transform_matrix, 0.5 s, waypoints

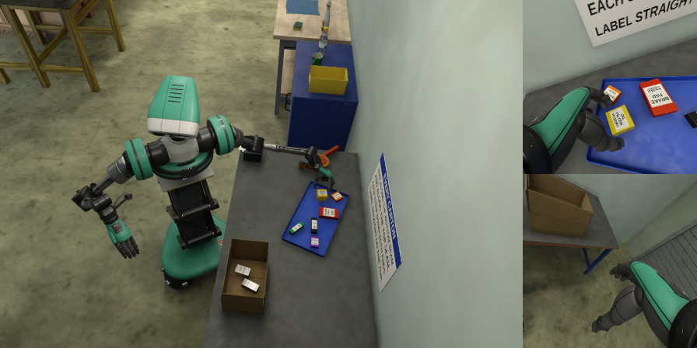R 379 -350 1079, 0 0 -100, 97 26 0, 96, tips 15 -10 123, 21 104 124, 4 104 126, -12 105 122, -28 103 103. L 321 684 858, 26 -26 -93, -41 -90 14, 69, tips 15 -5 125, 24 -89 126, 6 -89 126, -10 -40 66, -21 -39 59. Base. Camera 1302 -220 2457, -58 30 -76, 43 90 3
right matrix: -0.262 0.965 -0.002 0.379 0.965 0.262 0.000 -0.350 0.001 -0.002 -1.000 1.079; gripper: 0.096; thumb: 0.015 -0.010 0.123; index: 0.021 0.104 0.124; middle: 0.004 0.104 0.126; ring: -0.012 0.105 0.122; little: -0.028 0.103 0.103
left matrix: 0.876 -0.408 0.257 0.321 -0.346 -0.903 -0.256 0.684 0.337 0.135 -0.932 0.858; gripper: 0.069; thumb: 0.015 -0.005 0.125; index: 0.024 -0.089 0.126; middle: 0.006 -0.089 0.126; ring: -0.010 -0.040 0.066; little: -0.021 -0.039 0.059
base: 0.000 0.000 0.000

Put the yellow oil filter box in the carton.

right gripper: 0.095; index: 0.021 0.104 0.125
left matrix: 0.874 -0.413 0.255 0.327 -0.350 -0.900 -0.259 0.681 0.336 0.137 -0.932 0.816; gripper: 0.070; thumb: 0.015 -0.004 0.125; little: -0.021 -0.039 0.060
